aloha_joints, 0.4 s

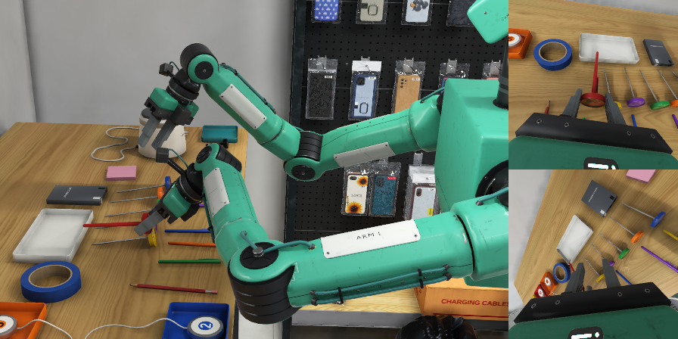R joints 60 20 -24 88 36 -104 -114, 758 -227 200, 52 12 -85, -52 -74 -42, 35. L joints 76 10 -81 85 -150 79 72, 734 -64 86, 73 -5 -68, -8 -100 -1, 43. Torso joints 597. Camera 415 1143 750, 7 -91 -40, -100 -9 2
[1.322, 0.168, -1.416, 1.492, -2.612, 1.378, 1.249, 0.39, 1.054, 0.354, -0.414, 1.542, 0.634, -1.821, -1.992, 0.31, 0.597]

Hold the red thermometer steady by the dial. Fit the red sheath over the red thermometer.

[1.302, 0.165, -1.517, 1.453, -2.652, 1.356, 1.393, 0.30, 1.053, 0.354, -0.415, 1.543, 0.633, -1.821, -1.991, 0.31, 0.598]
